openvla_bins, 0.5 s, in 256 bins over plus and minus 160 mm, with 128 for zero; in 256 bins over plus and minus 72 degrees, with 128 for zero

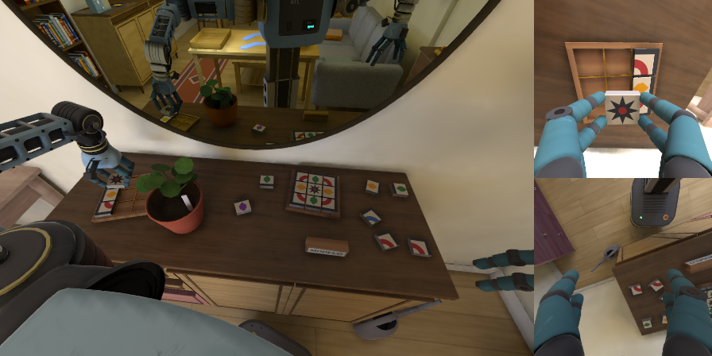R 411 177 317, 0 64 77, -90 -34 28, 112, tips 19 -66 131, 19 66 131, -19 66 131, -19 -66 131. L -466 2 643, -18 61 77, -97 2 -24, 42, tips 19 28 131, 19 -30 131, -19 -30 131, -19 29 131. Base. Head 26 50. Camera 588, 0 -64 -77

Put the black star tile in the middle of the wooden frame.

128 128 128 128 128 128 255 128 128 128 128 128 128 128 128 128 128 128 128 127 140 142 128 128 128 62 128 128 128 128 128 128 128 128 128 128 128 128 128 128 128 128 128
